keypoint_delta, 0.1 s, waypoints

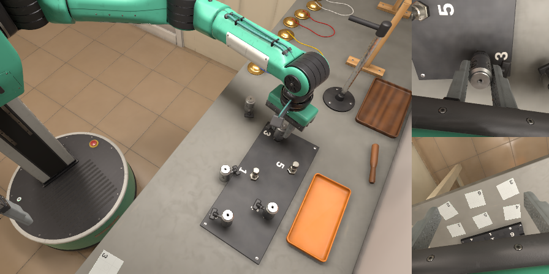R -337 453 76, 0 100 0, 70 0 72, 110. L 199 636 402, -1 100 0, -69 0 72, 27. Camera 694, 0 86 51, 100 1 0

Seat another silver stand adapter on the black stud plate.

R500500499 L501504499488500514510501488
